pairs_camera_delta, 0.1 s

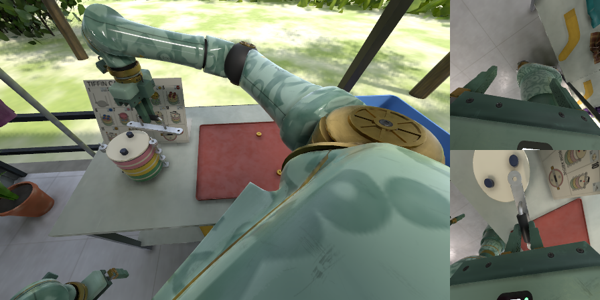R -239 -106 470, 0 62 78, 20 -77 61, 17. L -357 429 446, 0 62 78, 65 -60 48, 110. Base. Head -50 52. Camera 1385, 0 -62 -78

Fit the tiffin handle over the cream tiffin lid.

R: position x=-56 y=-6 z=-3 rotation rx=-0.1 ry=-6.3 rz=-7.2 grip=-9 | L: position x=+0 y=+0 z=+0 | base forward=+0 left=+0 turn_left=+0.0
